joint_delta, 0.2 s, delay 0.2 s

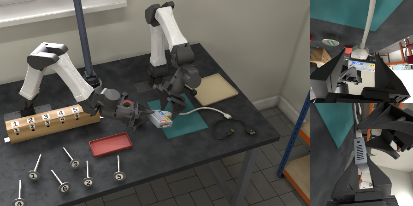R joints 48 25 121 -42 72 69, 350 155 107, 40 89 -23, -18 32 93, 25. L joints -1 -7 121 51 52 -79, 352 234 95, 23 -61 -76, 97 17 15, 75. Camera 1369 -279 1178, -68 30 -67, 38 93 3

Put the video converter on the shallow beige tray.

R500500500500500500490 L512502431535543703499
